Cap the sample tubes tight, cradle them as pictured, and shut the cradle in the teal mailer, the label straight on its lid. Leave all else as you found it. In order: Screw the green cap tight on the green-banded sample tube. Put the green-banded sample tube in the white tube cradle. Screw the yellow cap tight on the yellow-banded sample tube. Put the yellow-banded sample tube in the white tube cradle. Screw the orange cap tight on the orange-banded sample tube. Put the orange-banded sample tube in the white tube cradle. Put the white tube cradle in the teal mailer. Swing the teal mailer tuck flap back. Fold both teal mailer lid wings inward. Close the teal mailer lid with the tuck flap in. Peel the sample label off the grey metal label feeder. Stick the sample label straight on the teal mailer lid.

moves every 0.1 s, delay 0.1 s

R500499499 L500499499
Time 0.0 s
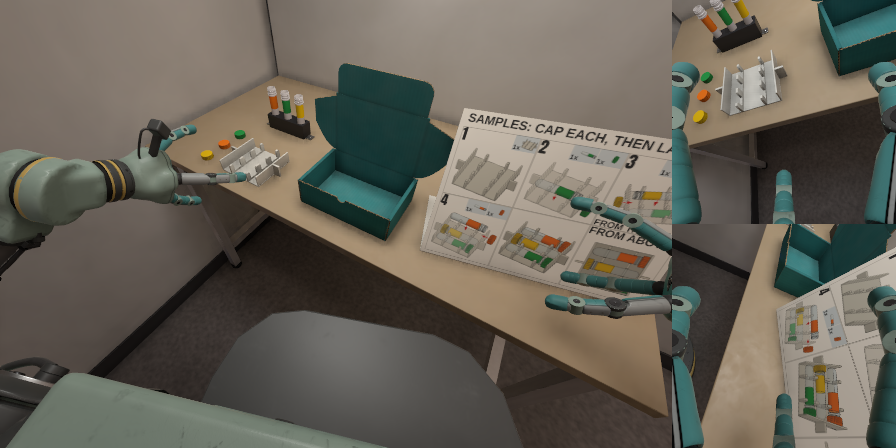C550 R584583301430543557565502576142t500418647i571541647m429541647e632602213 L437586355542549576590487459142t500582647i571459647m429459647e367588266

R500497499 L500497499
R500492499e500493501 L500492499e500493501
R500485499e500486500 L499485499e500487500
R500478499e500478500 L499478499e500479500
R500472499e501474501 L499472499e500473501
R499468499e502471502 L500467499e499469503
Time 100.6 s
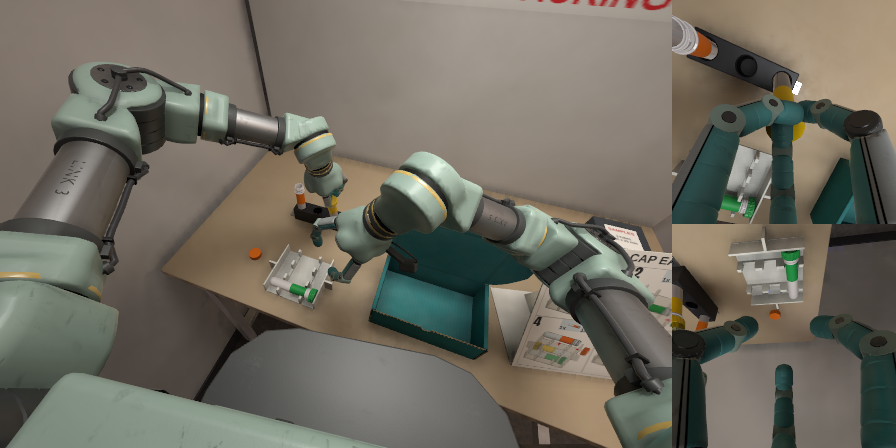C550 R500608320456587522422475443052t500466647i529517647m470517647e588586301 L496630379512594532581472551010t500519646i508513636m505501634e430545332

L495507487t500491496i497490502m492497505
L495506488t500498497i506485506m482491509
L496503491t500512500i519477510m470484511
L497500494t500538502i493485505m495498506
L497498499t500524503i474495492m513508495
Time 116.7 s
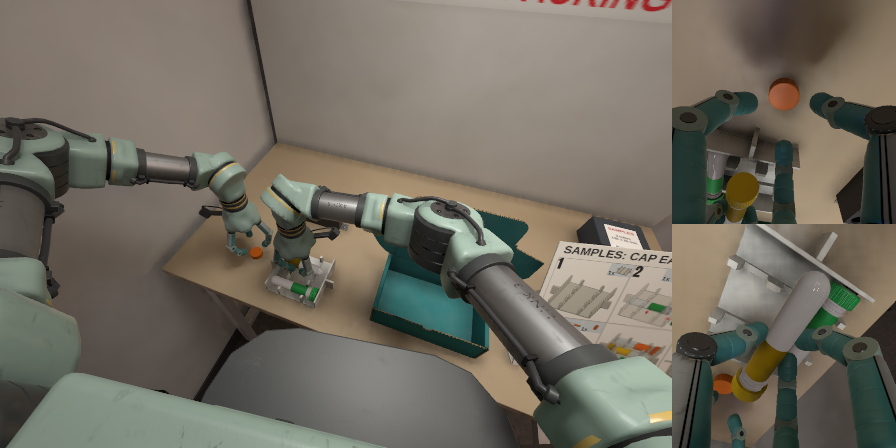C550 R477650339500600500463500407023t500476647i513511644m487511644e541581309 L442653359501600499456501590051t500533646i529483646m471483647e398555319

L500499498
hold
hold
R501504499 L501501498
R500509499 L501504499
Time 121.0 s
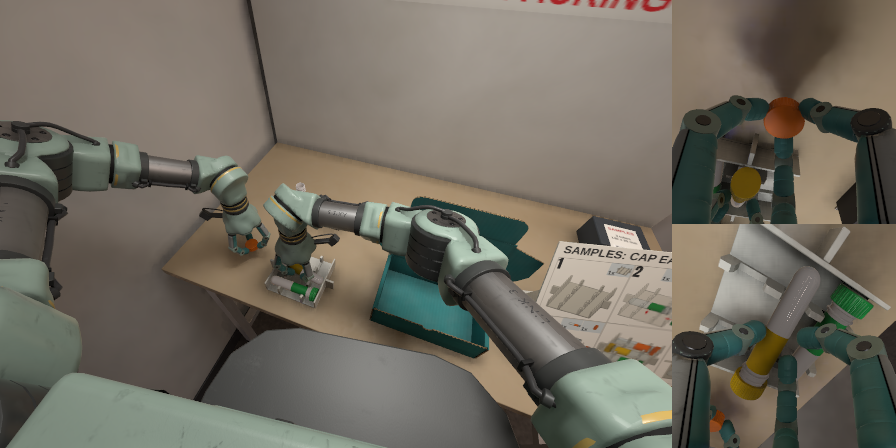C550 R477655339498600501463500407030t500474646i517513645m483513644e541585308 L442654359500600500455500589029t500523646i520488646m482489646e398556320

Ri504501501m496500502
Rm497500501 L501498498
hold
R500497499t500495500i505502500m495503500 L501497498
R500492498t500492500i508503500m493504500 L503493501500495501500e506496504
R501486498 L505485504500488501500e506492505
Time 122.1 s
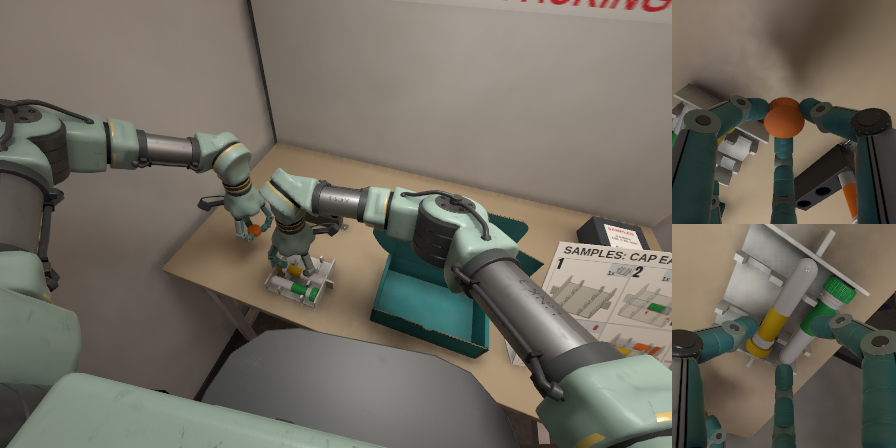C550 R477642339498600501469501405052t500466646i530517646m471517646e545575311 L447639366500600500419500559029t500523646i520489646m482489646e402547322

R514471489505455505500e533485505 L527460527499440500500
R517476487508446505500 L530474531500439501500
R518478487510442506500 L532486533500438500500
R518478486512440505500 L533494534500437500500
R518478486513440504500 L533498533500437500500
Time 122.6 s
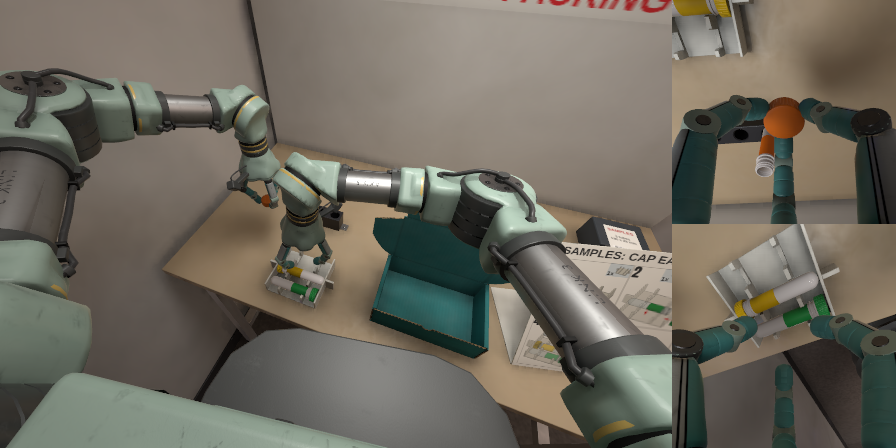C550 R482632335489599506529509405052t500466646i530517646m471517646e557570313 L457626378500600500401500483029t500523646i520489646m482489646e413545327

R517478485515440503500 L532498532501440500500m514510493
R517478485516441502500 L529499529501445501500
R517478485518442502500 L524501526501457501500
R518478486519442501500 L519504523501470500500
R518478485521442500500 L513506519501484500500
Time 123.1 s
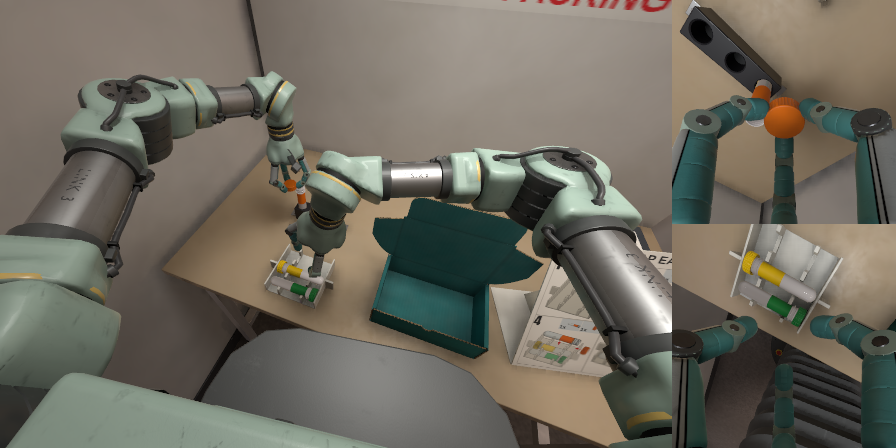C550 R489623330476596513590527465052t500466646i530517646m471517646e572560313 L470626391500600499448499415029t500523646i520489646m481490646e433550334

R518478486523443499500 L509507515
R517478485524444498500 L505504508
R517478486525445498500
R516480486525448497500
R514482488524453497500
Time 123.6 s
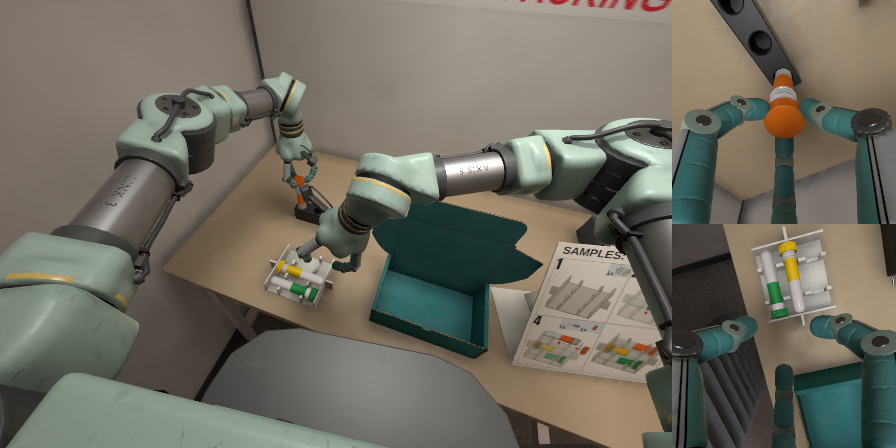C550 R495614324463591519582522552052t500466646i530517646m471517646e586549309 L473629398500600499460499408029t500523646i520489646m481490646e444555335

R511486490519465498500
R508490493513476498500
R505494496507487499500 L500499498
R502497498
Li486510493
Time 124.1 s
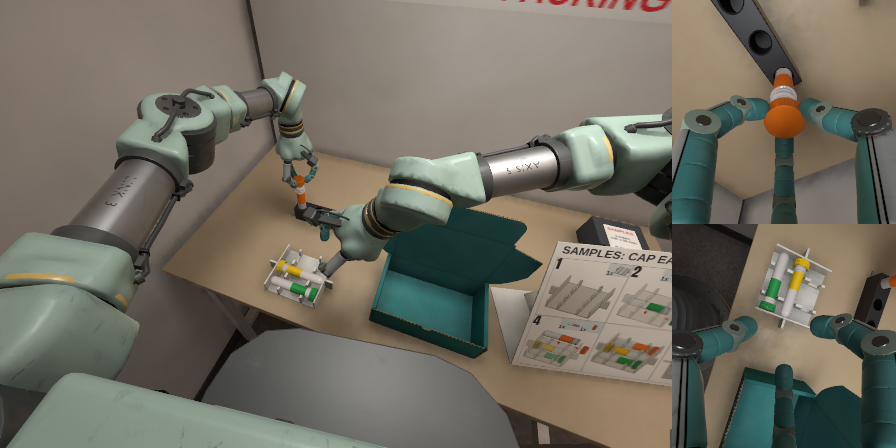C550 R500608321456587522546501589052t500466646i530517646m471517646e594542305 L473629398500600500460500408029t500523646i520489646m481490646e444555335

hold
hold
hold
hold
L499498496
hold
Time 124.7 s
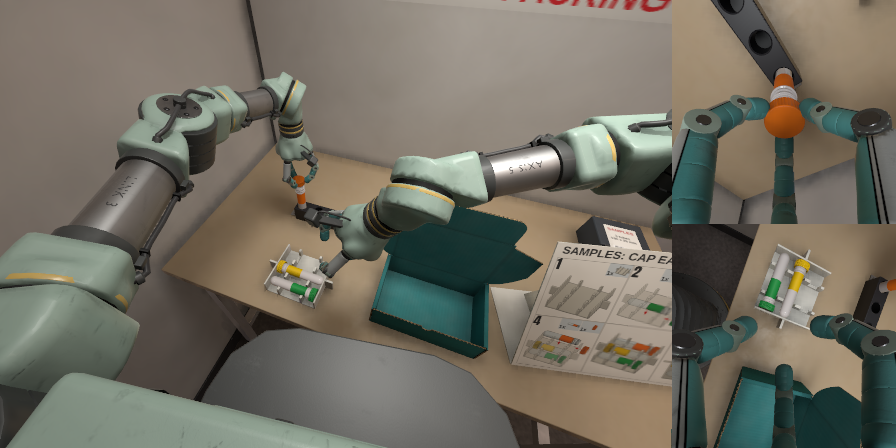C550 R500608321456587522545500589052t500466646i530517646m471517646e594542305 L473629398500600500460500408029t500523646i520489646m481490646e444555335

L499498496
hold
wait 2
L501500497
L501502498
L502503498
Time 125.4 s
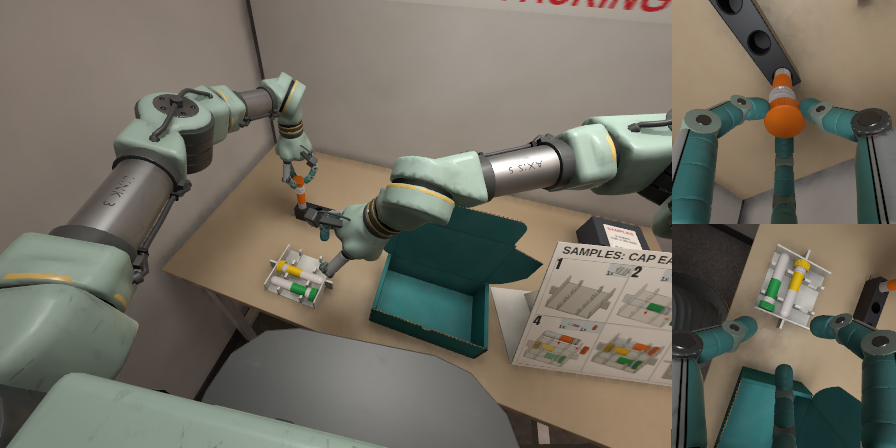C550 R500608321456587522545500589052t500466646i530517646m471517646e594542305 L473629398500600500460500408029t500523646i520489646m481490646e443555335

L502503498
L502502497
hold
L500499497
hold
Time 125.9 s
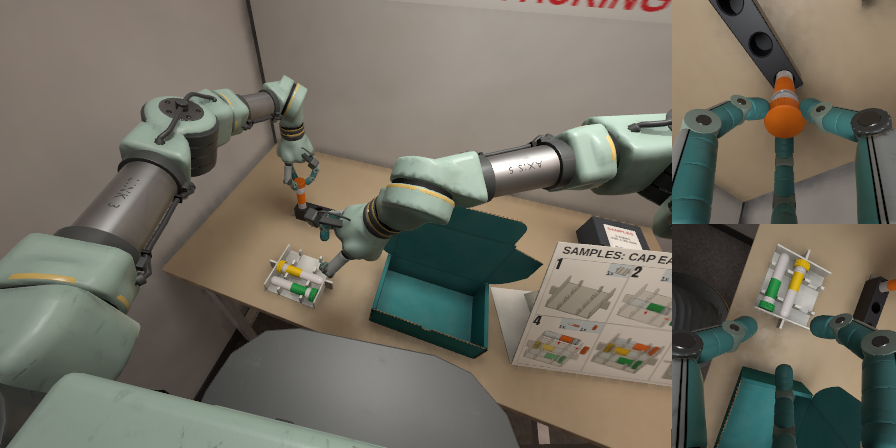C550 R500608321456587522545500589052t500466646i530517646m471517646e594542305 L474631398500600500460500408029t500523646i520489646m481490646e444556335

hold
hold
L499499498
hold
hold
L500498497
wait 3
L501498497
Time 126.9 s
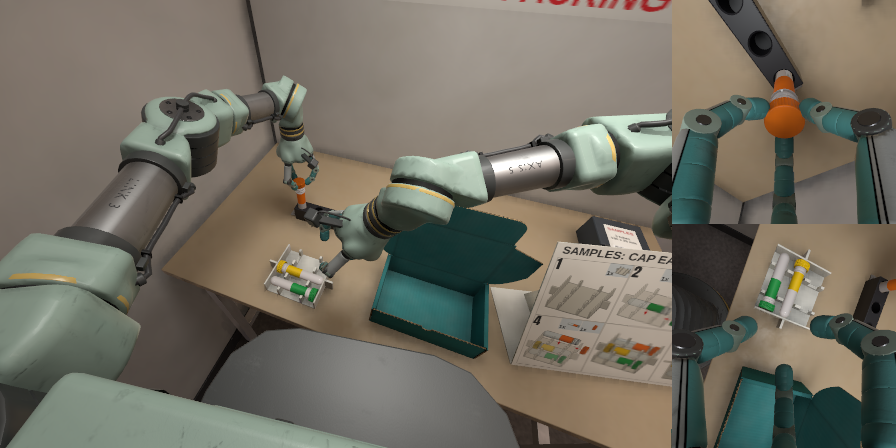C550 R500608321456587522545500589052t500466646i530517646m471517646e594542305 L474631398500600500460500408029t500523646i520489646m481490646e444556335

hold
Lt500487494i486509493m514509493
L500498497
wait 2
Lt500481491i479513488m521513488
L499499497t500479490i476514486m523515486
L499500496t500479489m523515485
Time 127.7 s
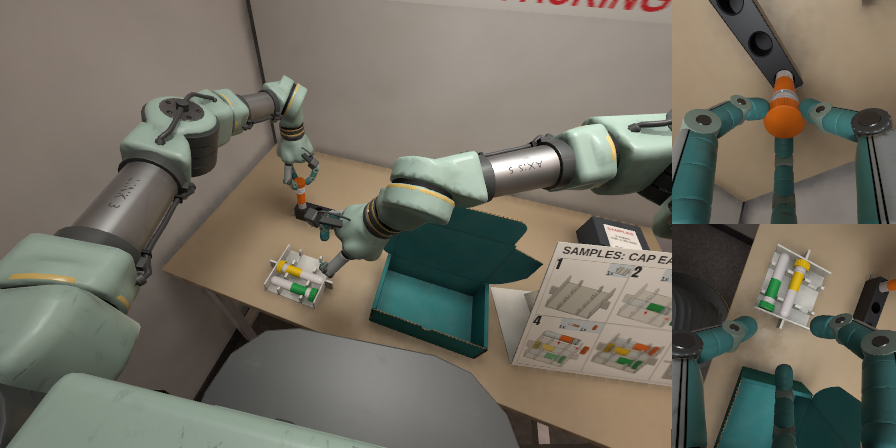C550 R500608321456587522545500589052t500466646i530517646m471517646e594542305 L474631398500600500460500408028t500523646i520489646m482489646e444556335

L500501496
L500503497
L500504497t500480490i476515485
L500504497
L500503497
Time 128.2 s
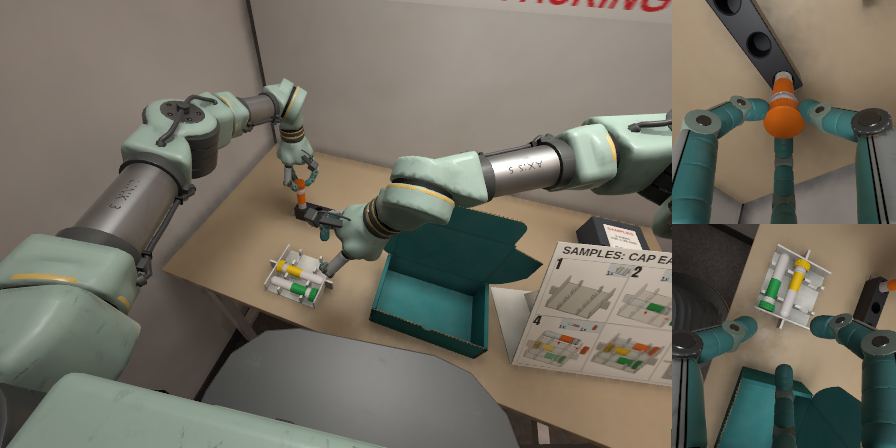C550 R500608321456587522545500589052t500466646i530517646m471517646e594542305 L474632398500600500460500408028t500522645i519488646m482489646e444557335

hold
hold
hold
L498499494502500499500t500479489i476516485m525516484
L497499491504500499500t500478489i475517484m525517483
L496499489505501498500
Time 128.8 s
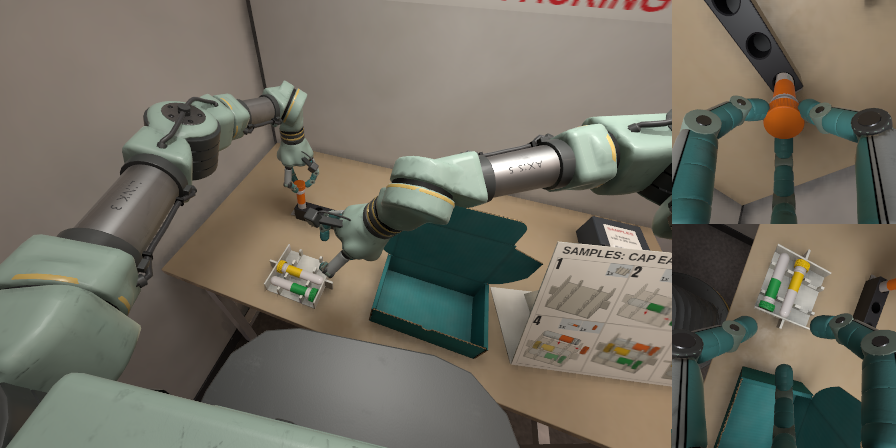C550 R500608321456587522545500589052t500466646i530517646m471517646e594542305 L473633398500600500460500408028t500522645i519488646m482489646e443557335

L497499489504501498500
L499502487503503498500m525517483
L503503485502504499500t500478488e483521496
L500501486503503499500e479539494
L495500489503512500500e481546492
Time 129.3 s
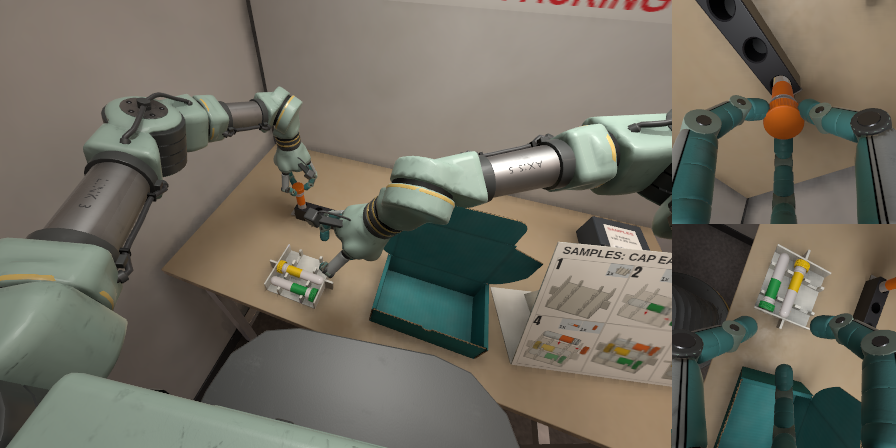C550 R500608321456587522545501589052t500466646i530517646m471517646e594542305 L473633395503600507457508410028t500522645i519488646m482489646e432556333

L492499491503528502500
L493499491503547505500
L495500491502559507500t500481491i475521483
L496500492502566508500
L496500493501568508500t500483491i476523482m528519482
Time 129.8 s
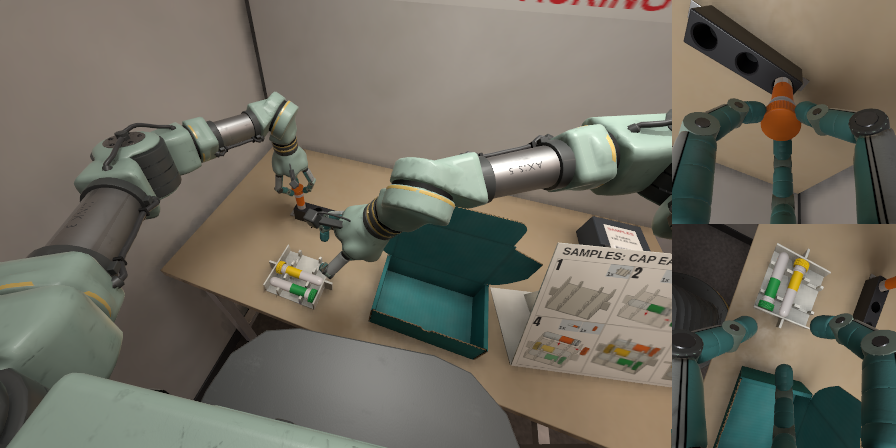C550 R500608321455587522545501589052t500466646i530517646m471517646e594542304 L472634393504599512422511439028t500519644i518485646m480487646e424566330

L496500493501569509500
L496500493501569509500i479522483m532516481
L497499493501570509500
L497499493501570509500i482521485m534513481
L497499493501569509500
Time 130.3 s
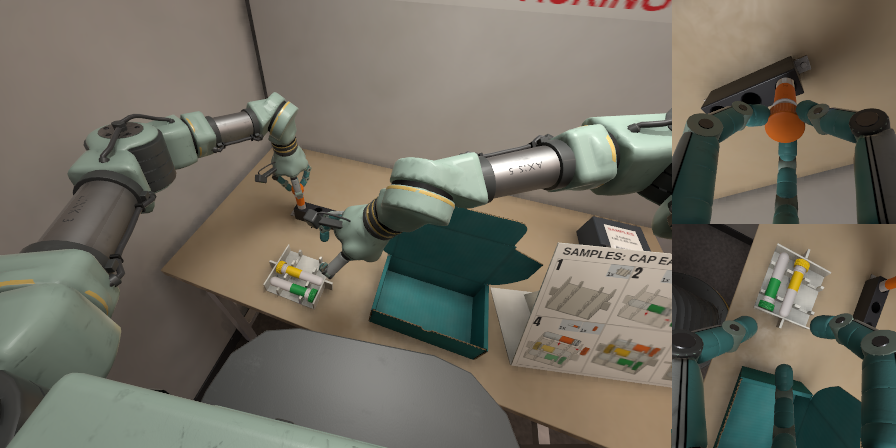C550 R500608321455587522545501589052t500466646i530517646m471517646e594542304 L472634393505599512406500534028t500521645i514486645m476491647e424563331

L497500493502569509500t500479489i484520486m535511481
L497500492501569508500
L497500492501570508500t499478489i483518487m536510480
L497500493501570509500
L497500493502570509500t499476488i481514487m533509481
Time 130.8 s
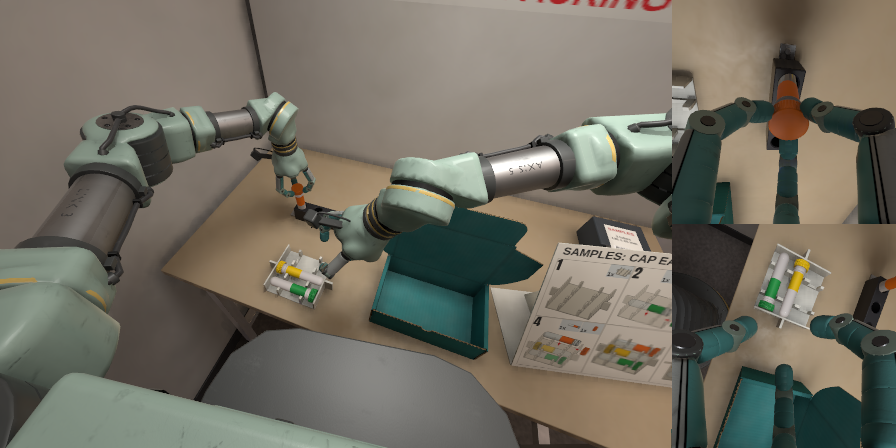C550 R500608321455587522545501589052t500466646i530517646m471517646e594542304 L472634393505599512490489599028t500525646i517492645m479493646e425559331

L497500493502569509500t499475488m530509483
L496500493502569508500t499474488i477511486m527510484
L497500493501569508500
L497500494501569508500i473510485m522511485
L497500494502569509500
